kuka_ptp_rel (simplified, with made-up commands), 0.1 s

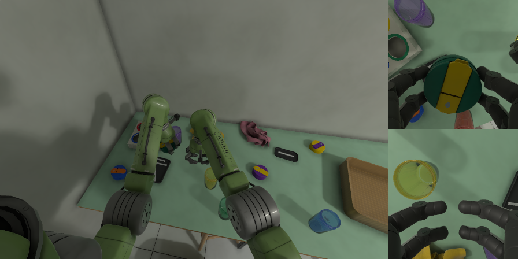R joints -28 10 69 21 45 -124 -25, 533 51 156, 0 4 -100, -11 99 4, 13, tips 18 -15 131, 18 14 130, -18 15 131, -18 -15 131. L joints 0 -8 76 51 53 -140 108, 559 199 217, 17 1 -99, -57 -81 -10, 60, tips 19 37 146, 18 -39 146, -18 -37 146, -18 36 146. Torso joints 742. Base. Camera 116 13 809, 68 10 -73, 14 -99 0

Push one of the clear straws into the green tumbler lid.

R: GRIP(13.2)
L: PTP_REL {A1 0.05, A2 -0.05, A3 0.03, A4 0.03, A5 0.03, A6 0.00, A7 -0.03}
L: GRIP(45.0)
SET_base({forward 1.6, left 23.8, turn_left 2.59})
